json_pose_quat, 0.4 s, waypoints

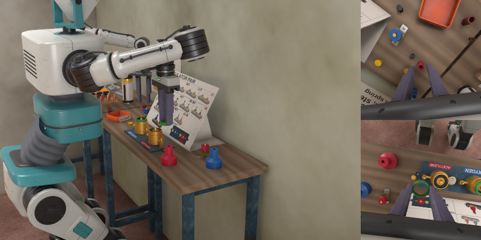R 361 -125 116, 0 -1 -100, 2 100 -1, 42. L 491 338 56, 0 1 -100, -69 72 0, 32. Base. Camera -354 -1477 629, 47 82 -32, 87 -50 0
{"right": {"position": [0.361, -0.125, 0.116], "rotation": [0.000, 0.009, 1.000, -0.003], "gripper": 0.042}, "left": {"position": [0.491, 0.338, 0.056], "rotation": [0.003, -0.371, 0.928, 0.002], "gripper": 0.032}, "base": [0.000, 0.000, 0.000]}

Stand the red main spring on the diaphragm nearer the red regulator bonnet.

{"right": {"position": [0.346, -0.069, 0.091], "rotation": [0.001, 0.009, 1.000, 0.001], "gripper": 0.039}, "left": {"rotation": [0.004, -0.370, 0.929, 0.000]}}
